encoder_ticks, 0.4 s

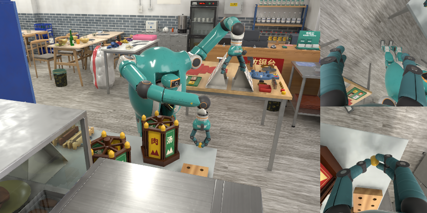R joints 90 22 -76 62 84 -82 -4, 535 2 51, -1 0 -100, 46 89 0, 9, tips 0 -14 144, 12 12 146, -12 13 146. L joints 6 136 21 109 -43 86 -60, 340 328 370, 0 0 -100, 0 -100 0, 126, tips 0 75 145, 12 -74 147, -12 -74 147. Torso joints 473. Base. Camera 1507 -656 756, -84 37 -39, 40 92 0
3070,2297,1184,2756,3000,1111,2002,9,0,-14,144,12,12,146,-12,13,146,2114,3599,2286,3286,1560,3024,1361,126,0,75,145,12,-74,147,-12,-74,147,473,0,0,2048

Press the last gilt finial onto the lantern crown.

3078,2352,1195,2848,3004,1096,2166,0,0,17,126,12,-14,133,-12,-12,133,2115,3598,2286,3286,1561,3025,1362,126,0,75,145,12,-74,147,-12,-74,147,473,0,0,2048
